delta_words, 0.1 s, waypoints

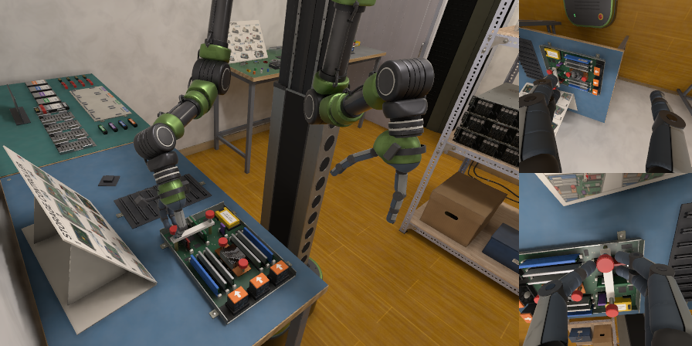R -182 609 610, -1 100 -1, -61 0 79, 27, tips 0 -22 146, 12 22 146, -12 22 147. L 252 398 533, -31 95 5, 66 25 -71, 126, tips 0 75 146, 12 -74 147, -12 -74 146. Base. Camera 702, 4 57 82, 100 -7 0

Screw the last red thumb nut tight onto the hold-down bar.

R right 1 up 3 near 1 tipnear 1 ccw 38 close 1t500500500i500500500m500499500 L left 1 near 1t500500500i500500500m500500500 B501500500
